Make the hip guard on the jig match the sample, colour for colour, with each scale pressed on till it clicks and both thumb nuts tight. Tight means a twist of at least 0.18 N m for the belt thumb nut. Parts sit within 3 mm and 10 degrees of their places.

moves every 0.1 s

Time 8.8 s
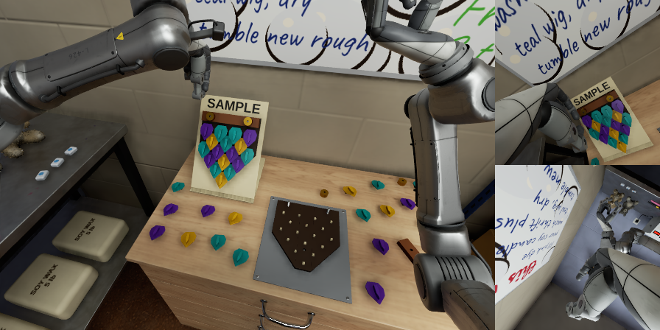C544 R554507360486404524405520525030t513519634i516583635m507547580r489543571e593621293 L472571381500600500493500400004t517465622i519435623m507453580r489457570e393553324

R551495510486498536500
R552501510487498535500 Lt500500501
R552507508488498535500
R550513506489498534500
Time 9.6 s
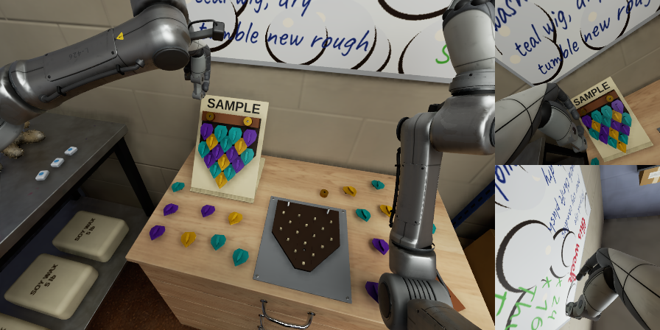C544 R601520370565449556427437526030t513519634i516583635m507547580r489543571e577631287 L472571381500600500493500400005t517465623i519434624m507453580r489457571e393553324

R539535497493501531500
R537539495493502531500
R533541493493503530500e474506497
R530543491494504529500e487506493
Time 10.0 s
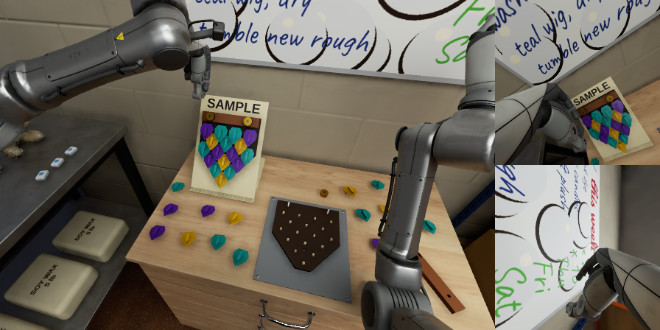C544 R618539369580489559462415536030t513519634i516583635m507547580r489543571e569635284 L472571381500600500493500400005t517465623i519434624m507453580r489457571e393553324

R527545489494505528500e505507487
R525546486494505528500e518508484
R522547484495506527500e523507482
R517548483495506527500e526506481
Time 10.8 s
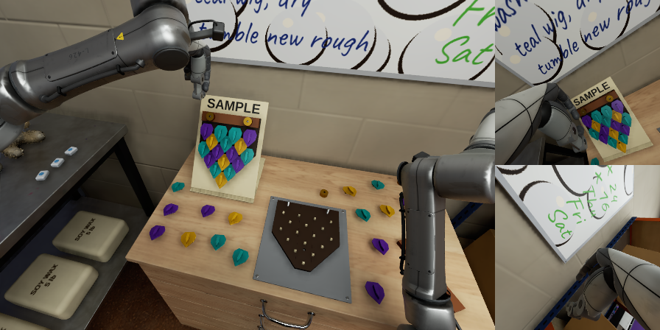C544 R632586355567561542540423549030t513519634i516583635m507547580r489543571e583641267 L472571381500600500493500400005t517465623i519434624m507453580r489457571e392553324

R498547474493509524500e499505490
R495546472493510524500e498505490
R492544471493510523500e499504490
R489542469492510522500e495505491
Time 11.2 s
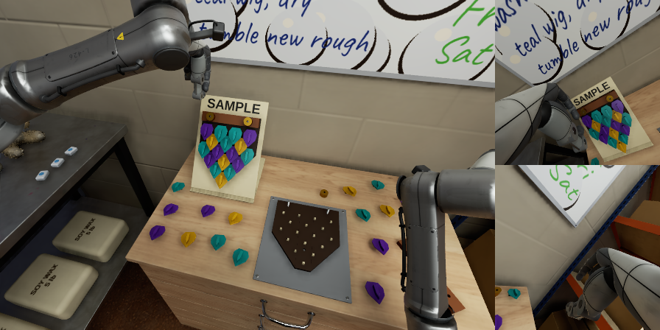C544 R630608343546585527570447548030t513519634i516583635m507547580r489543571e583644260 L472571381500600500493500400005t517465623i519434624m507453580r489457571e393553324

R486540467492510522500e483506495
R483539466492511522500e474506498
R480537465491512521500
R479535465491511519500
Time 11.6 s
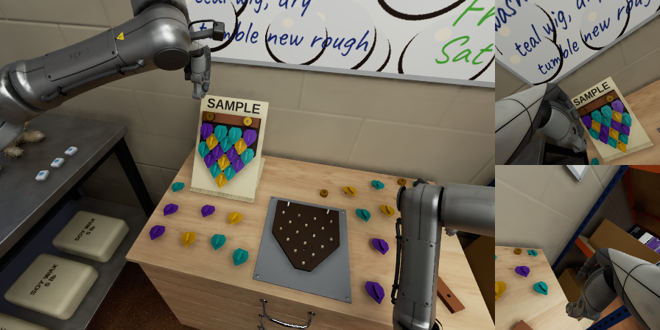C544 R622626327519598511590478539030t513519634i516583635m507547580r489543571e574647257 L472571381500600500493500400005t517465623i519434624m507453580r489457571e393553324

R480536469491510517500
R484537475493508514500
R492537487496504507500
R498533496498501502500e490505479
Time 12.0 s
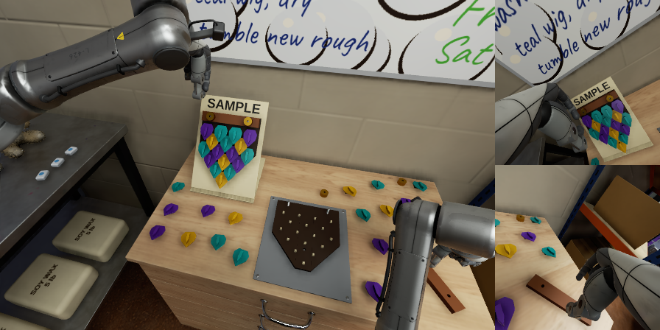C544 R614643316500600500596500529030t513519634i516583635m507547580r489543571e562650250 L472571381500600500493500400005t517465623i519434624m507453580r489457571e393553324

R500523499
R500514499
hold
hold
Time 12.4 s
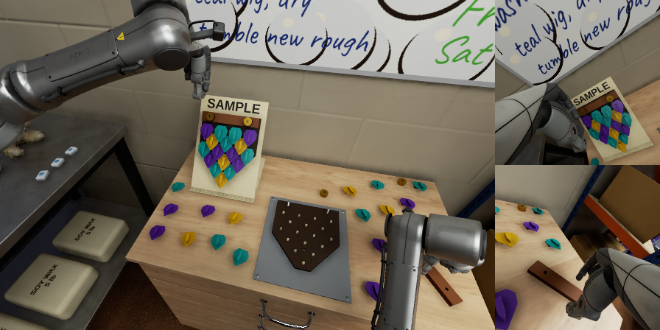C544 R614650316500600500596500529030t513519634i516583635m507547580r489543571e561651245 L472571381500600500493500400005t517465623i519434624m507453580r489457571e393553324

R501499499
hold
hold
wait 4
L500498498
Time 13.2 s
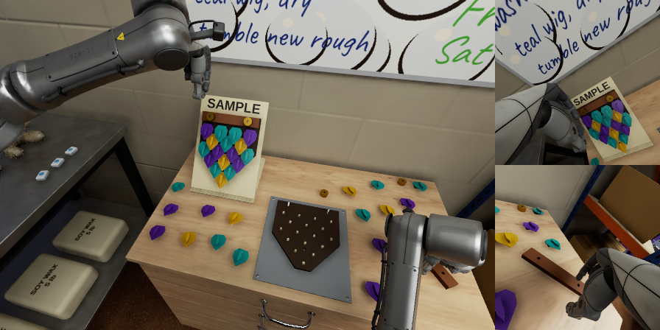C544 R614650316500600500596500529030t513519634i516583635m507547580r489543571e561651245 L472571381500600500493500400005t517465623i519434624m507453580r489457571e393553324

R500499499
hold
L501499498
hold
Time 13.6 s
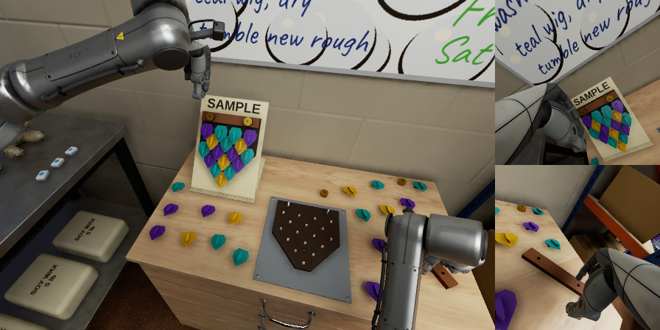C544 R614650316500600500596500529030t513519634i516583635m507547580r489543571e561651245 L472571381500600500493500400005t517465623i519434624m507453580r489457571e393553324

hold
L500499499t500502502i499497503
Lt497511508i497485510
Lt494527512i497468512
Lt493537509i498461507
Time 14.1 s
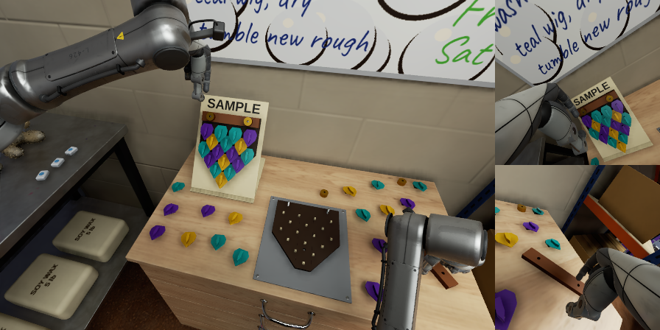C544 R614650316500600500596500529030t513519634i516583635m507547580r489543571e561651245 L472571381500600500493500400024t515476631i516418634m507453580r489457571e393553324

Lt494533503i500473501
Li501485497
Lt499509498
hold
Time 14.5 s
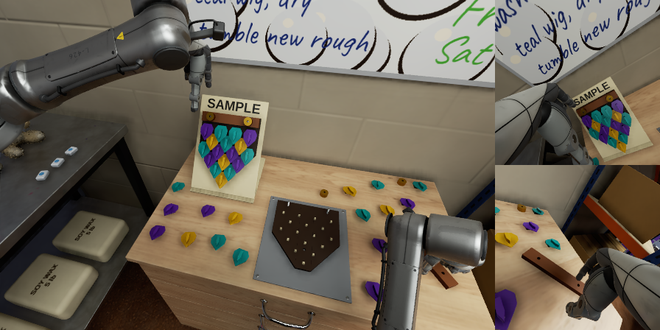C544 R614650316500600500596500529030t513519634i516583635m507547580r489543571e561651245 L472571381500600500493500400070t509509633i516392635m507453580r489457571e393553324

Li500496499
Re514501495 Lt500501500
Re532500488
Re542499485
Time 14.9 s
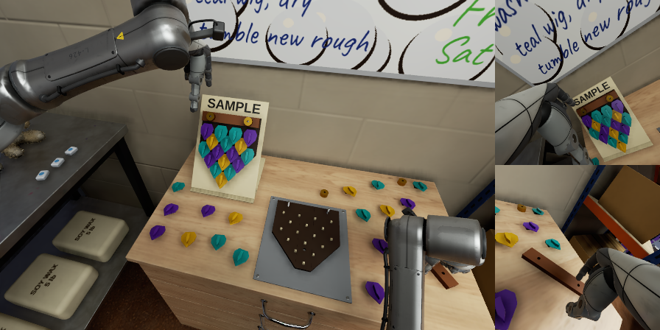C544 R614650316500600500596500529030t513519634i516583635m507547580r489543571e568651242 L472571381500600500493500400073t509510633i516388634m507453580r489457571e393553324

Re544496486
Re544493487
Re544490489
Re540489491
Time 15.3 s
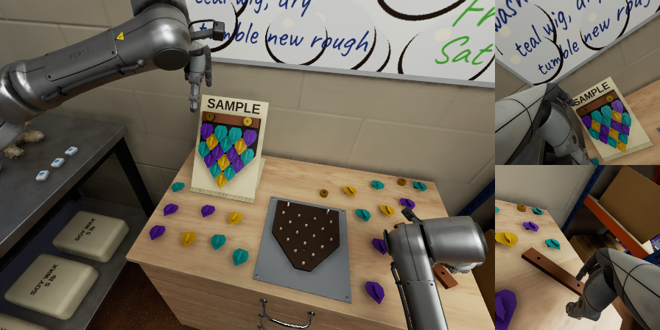C544 R614650316501600500596499529030t513519634i516583635m507547580r489543571e587648236 L472571381500600500493500400074t509510633i516388634m507453580r489457571e393553324

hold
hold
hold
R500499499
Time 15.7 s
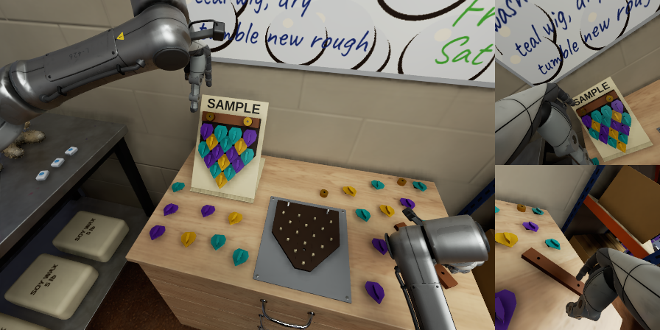C544 R614650316500600500596500529030t513519634i516583635m507547580r489543571e592647235 L472571381500600500493500400074t509510633i516388634m507453580r489457571e393553324

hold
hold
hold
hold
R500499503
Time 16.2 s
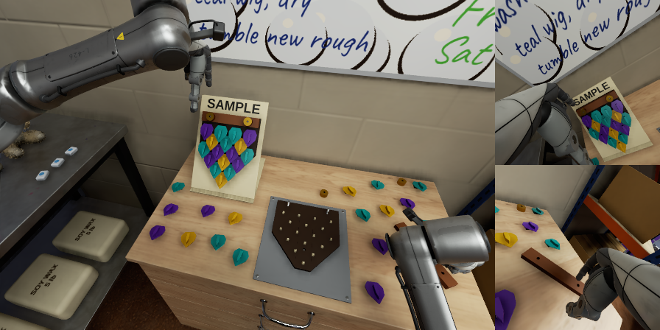C544 R614650316500600500596500529030t513519634i516583635m507547580r489543571e592647235 L472571381500600500493500400074t509510633i516388634m507453580r489457571e393553324

R501499508e505498509
R502499515
R504500521500499500500
R504499521
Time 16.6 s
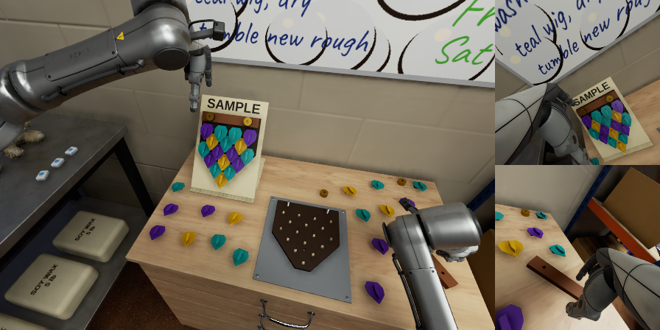C544 R616650324500600499595500530030t513519634i516583635m507547580r489543571e593646241 L472571381500600500493500400074t509510633i516388634m507453580r489457571e393553324

R503499517
R502499512
R501499507
hold
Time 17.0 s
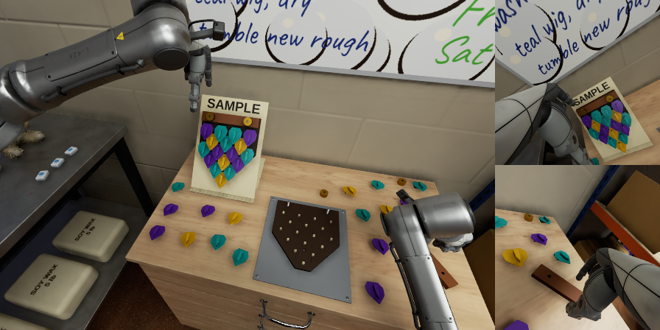C544 R616650329500600500595500530030t513519634i516583635m507547580r489543571e594645246 L472571381500600500493500400074t509510633i516388634m507453580r489457571e393553324

hold
hold
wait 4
R501504499500499500500t501503500i500498501
R503509499i500498500
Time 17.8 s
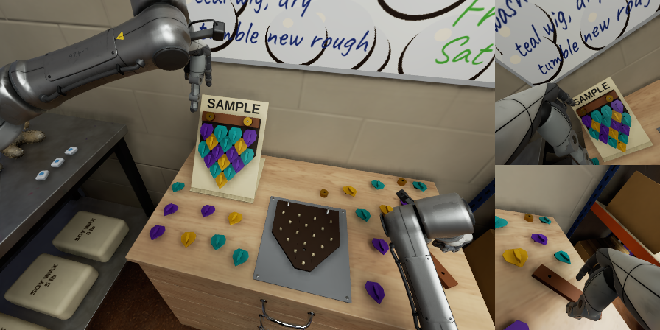C544 R617651329500600500595500530029t513519634i516583635m507547580r489543571e594645245 L472571381500600500493500400074t509510633i516388634m507453580r489457571e393553324

R503511499t501512498i501489499m500500498r500500498
R502512499t500501500i500498500m499500500r500500501
R501512499t500505499i500494499m500500499r499500500
R500511499t499496501i499503501m500500501r500500501
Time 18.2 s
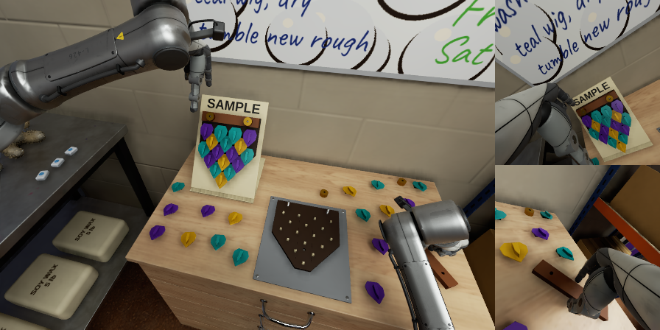C544 R618656329500600499595500531021t514525634i517577635m506547580r489543571e593645243 L472571381500600500493500400074t509510633i516388634m507453580r489457571e393553324

R499507499e502500496
R499505499
Rt500497500i500504500
R500506499500500501500t500496500
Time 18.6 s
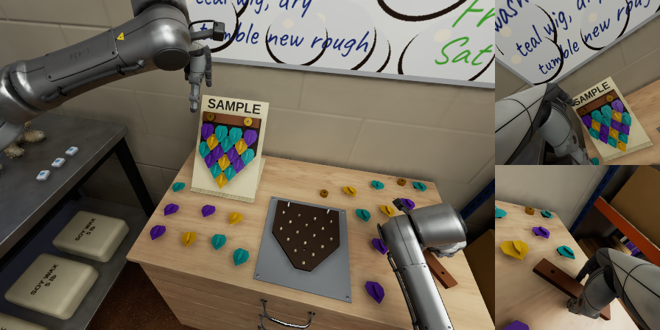C544 R618657330501600500595499531020t514525634i516576635m507547580r489543571e594645242 L472571381500600500493500400074t509510633i516388634m507453580r489457571e393553325

Rt499495501i500504501
Rt499495501i499505501
R500505499t500498501i500503501 Lt500496501i500502501
R500502499t501502501i500499501 Lt501493501i500505501
R500499499t501503501i500495501 Lt502490501i500508501
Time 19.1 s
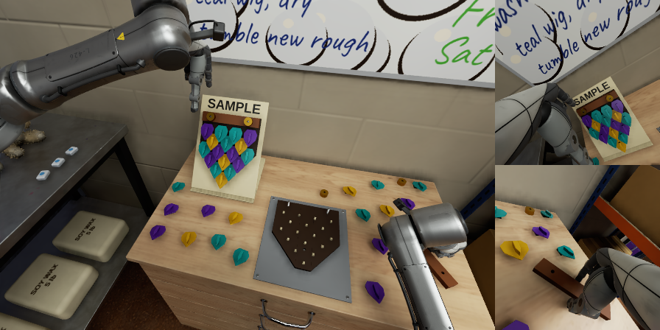C544 R618657329500600500595500531020t514526634i516577635m507547580r489543571e594645242 L472571381500600500493500400069t509507634i516391635m507453580r489457571e393553325

Rt501504500 Lt502490500i500509500
R500499499t501506500i500494500 Lt502491500i500510500
Rt501505499i501493499 Lt502491500i500510500
Rt501515496i502483495m500500498r500500498 Lt502490500i500511500
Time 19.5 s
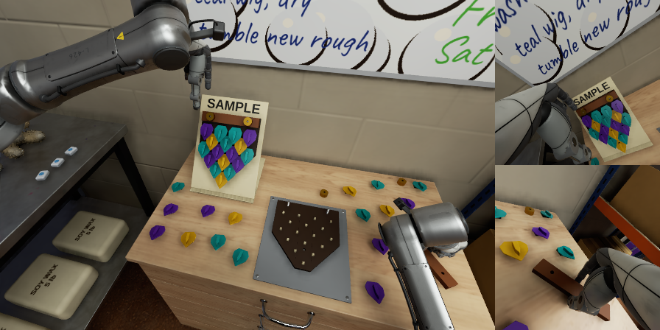C544 R618657329500600500595500531014t515530634i516574636m507547580r489543571e594645242 L472571381500600500493500400050t511494634i516403635m507453580r489457571e393553324

R500499499t502524492i504474491m500500496r500500497 Lt502490500i500511500
R500497500t503528490i504472489r500500497 Lt502490500i500511500
R500491500t503528490i504472490m500500497r500500497 Lt502491500i500511500
R499484500500499500500t502527490m500500497r500500497 Lt501492500i500505500
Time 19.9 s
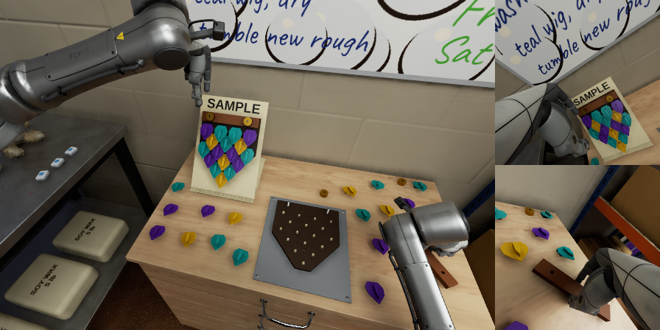C544 R618656329500600500595500531011t515531634i516571635m507547576r489543568e594645243 L472571381500600500493500400031t513482634i516417636m507453580r489457571e393553324

R494474502500497500500t503527490m500500497r500500497 Lt499503500i500501500
R486467505500494500500t502526491i505473490m500500497r500500497 Lt500496499i501508499m500500499r500500499
R471474513500488500500t502525492i505474491m500500497r500501497 Lt500502500i500502500m500501500r500500501
R457487519500483500500t502523492i504476491m500500497r500501497e496498518 Lt501496500r500500501
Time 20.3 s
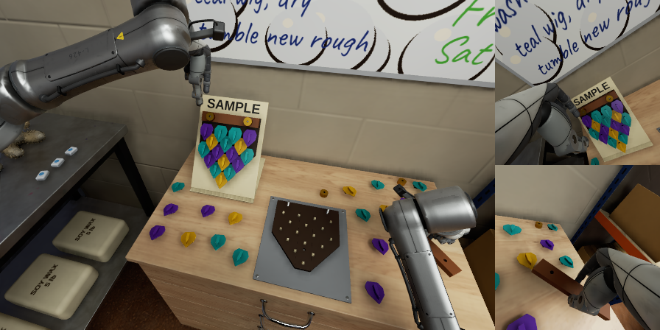C544 R610644332500600500591500541011t515532634i518572636m507547572r489544564e594644250 L472571381500600500493500400025t514479634i517423635m507453579r489457571e392553324

R451495522500480500500t502522493i503477492m500500497r500501497e494499516 Lt500493499i500506499m500500499r500500499
R450498523500479500500t502521493i502477492m500500497r500501498e491499516 Lt501484497i501516496m500500497r500500497
R450498522500479501500t502522493m500501498e490499517 Lt500501500i500499500m500500501r500500499
R450498522500479501500t502522493m500501498r500502499e490498518 Lt499505501m500500502r500500501
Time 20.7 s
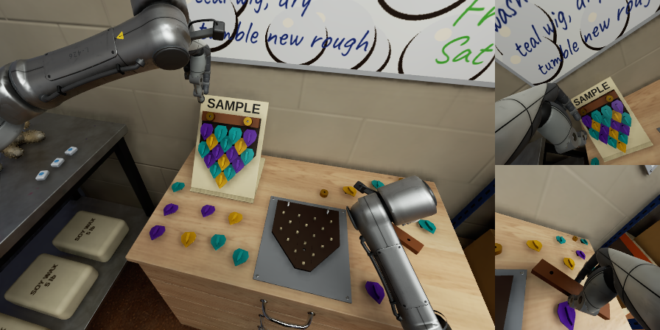C544 R589643342501600500575500566012t515531634i517571635m507547569r489545561e591643256 L472571381500600500493500400011t515469632i517432633m507453578r489457570e393553324

R450498523501479501500t502522493m500501499e489497518 Li499489502
R450498523501479501500t502522493e489496519
R450498522501479501500t502522493e489496520
R451498522501480501500t502521493i504478493e489495521
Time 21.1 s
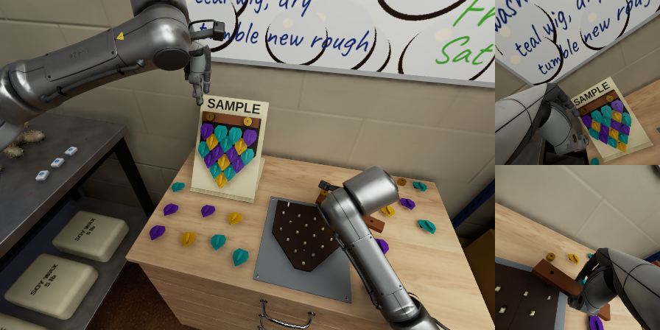C544 R567642352501600500550500586012t515531634i516571635m507548568r489547560e586642265 L472571381500600500493500400024t514478634i517421635m507453580r489456571e393553324

R453499521500480501500t501521493i503479493
R457500520500481502500t502521493
R465504516501485502500t502523492i503477492
R475508510501490501500t502524492i504476492
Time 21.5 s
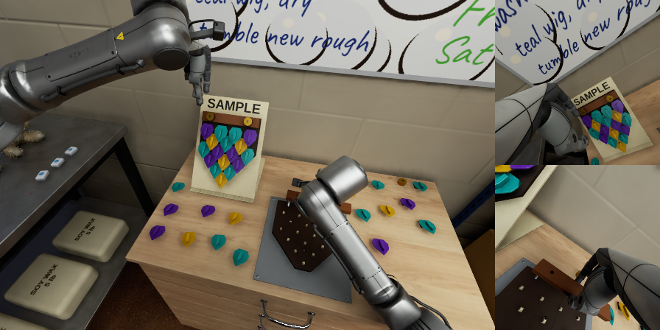C544 R548643360500600500525500597012t515531634i516571635m507548568r489547560e581639272 L472571381500600500493500400024t514478634i517421635m507453580r489456571e393553324

R487510504501495501500t502524492
R497509501t502524491i503475491
R501505499t502524491
Rt502524492
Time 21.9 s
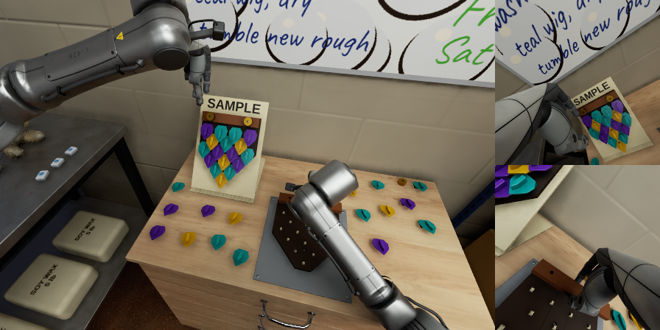C544 R545647362500600500521500598012t515531634i517571635m507548568r489547560e580640272 L472571381500600500493500400024t514478634i517421635m507453580r489456571e393553324

R500500499t502525491
Rt502525491
Rt502525491
Rt502525491
Rt502525492
Rt502525492
Rt502525492
Rt502524492
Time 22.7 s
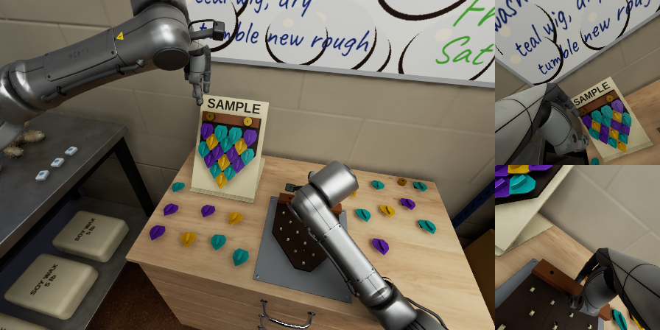C544 R545647362499600501521500598012t515531634i517571635m507548568r489547560e580640271 L472571381500600500493500400024t514478634i517421635m507453580r489456571e393553324

Rt502524492i504476492
R500498500t502523492i504477492
R501497500t502523492i503477492
R501500499t502523492
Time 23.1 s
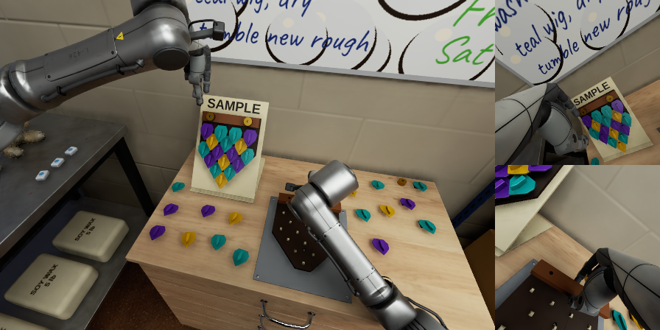C544 R545647362499600501521500598012t515531634i518571636m507548568r489547560e580640272 L472571381500600500493500400024t514478634i517421635m507453580r489456571e393553324

R500503499500501500500t502525491i503475491
R500505499t502525491
R501506499t502525491
R501507499t502524492
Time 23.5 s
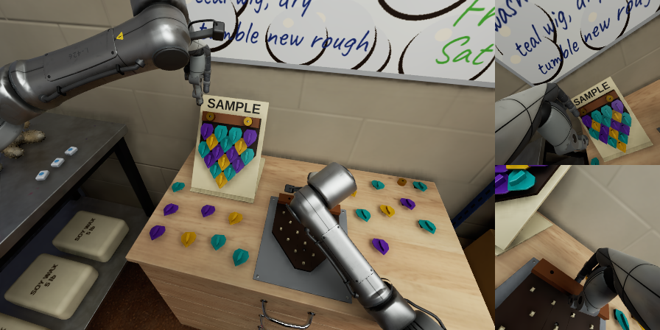C544 R545649362499600500522500598012t515532634i517571636m507548568r489547560e580640271 L472571381500600500493500400024t514478634i517421635m507453580r489456571e393553324

R500508499t502525492
R500508499t502525491
R500507499t502525491
R501505499t502525491
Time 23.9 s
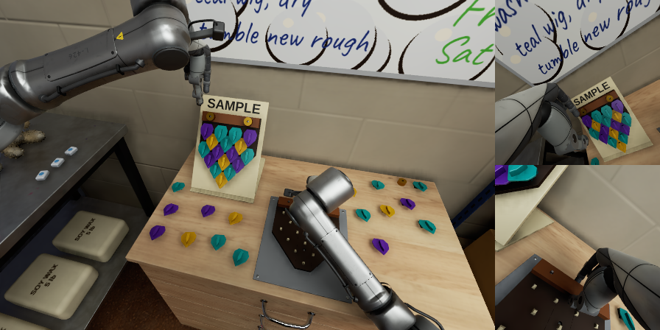C544 R545653362499600500522500598012t515532634i517571636m507548568r489547560e580641269 L472571381500600500493500400024t514478634i517421635m507453580r489456571e393553324

R500503499t502525491
R500501499t503525491
Rt503525491
Rt503525492
Rt503525492
Rt502519494i502481494
Rt500507498i500493498
Rt500500499i500501500
